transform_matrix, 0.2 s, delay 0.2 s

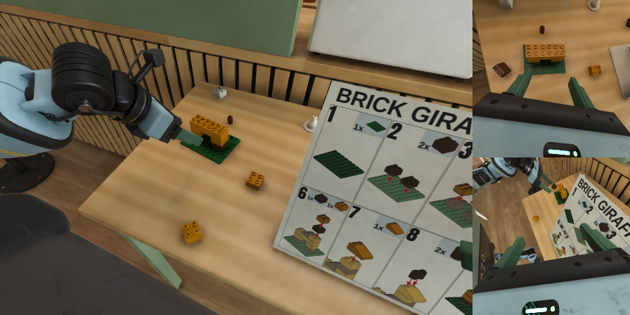R 382 -115 275, 20 80 -57, 97 -25 -1, 110. L 492 280 104, 55 -24 -80, -41 -91 0, 72. Base. Camera 212 31 436, 59 27 -76, 42 -91 0
right matrix: 0.146 0.969 0.198 0.382 0.554 -0.246 0.795 -0.115 0.820 -0.006 -0.573 0.275; gripper: 0.110
left matrix: 0.729 -0.405 0.552 0.492 -0.324 -0.914 -0.243 0.280 0.603 -0.001 -0.798 0.104; gripper: 0.072
base: 0.000 0.000 0.000

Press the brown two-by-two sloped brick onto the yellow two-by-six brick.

right matrix: 0.146 0.969 0.199 0.382 0.555 -0.246 0.795 -0.114 0.819 -0.006 -0.574 0.275
left matrix: 0.729 -0.405 0.552 0.492 -0.323 -0.914 -0.244 0.281 0.604 0.000 -0.797 0.104
base: -0.010 0.035 -0.049
